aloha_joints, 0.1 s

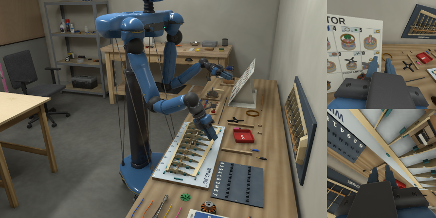R joints 16 27 92 18 -92 97, 660 -312 88, 48 18 -86, -85 36 -40, 23. L joints 33 -15 144 34 -67 -27, 467 330 206, 94 0 -34, 0 -100 0, 24. Torso joints 627. Base. Camera 1157 -1399 752, -54 74 -40, 81 59 -2
[0.571, -0.264, 2.516, 0.586, -1.163, -0.476, 0.26, 0.279, 0.463, 1.599, 0.306, -1.613, 1.702, 0.24, 0.627, 0.000, 0.000, 0.000]

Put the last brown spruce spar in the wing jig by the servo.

[0.573, -0.263, 2.515, 0.588, -1.163, -0.478, 0.26, 0.278, 0.462, 1.601, 0.305, -1.614, 1.703, 0.24, 0.627, 0.000, 0.000, 0.110]
